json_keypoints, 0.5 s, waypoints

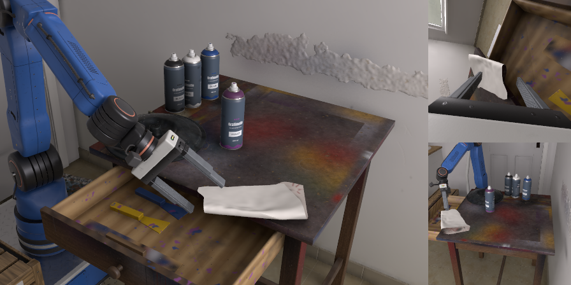R 216 -789 816, 33 -68 -66, -28 59 -75, 100. Camera -534 -1284 1481, 73 46 -50, 54 -84 2
{"arm": {"points": [176.6, -707.3, 894.4, 232.9, -824.4, 861.0, 199.6, -753.0, 770.4]}}

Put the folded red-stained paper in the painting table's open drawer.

{"arm": {"points": [198.4, -737.0, 847.1, 253.2, -859.2, 839.9, 229.8, -804.6, 735.6]}}
